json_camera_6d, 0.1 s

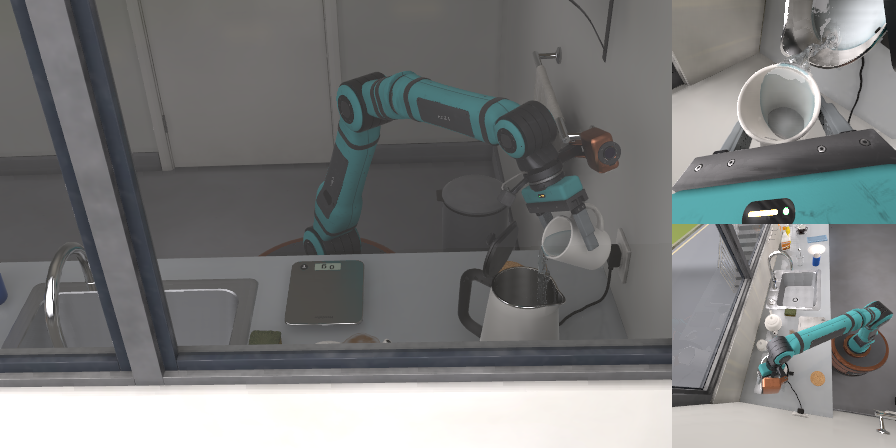R 427 34 1496, 43 89 17, -42 3 91, 77. Camera 1216, -6 -81 -58
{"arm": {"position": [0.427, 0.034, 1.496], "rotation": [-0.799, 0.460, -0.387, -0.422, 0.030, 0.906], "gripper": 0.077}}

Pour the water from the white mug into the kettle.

{"arm": {"position": [0.425, 0.027, 1.488], "rotation": [-0.795, 0.558, -0.237, -0.301, -0.025, 0.953], "gripper": 0.067}}
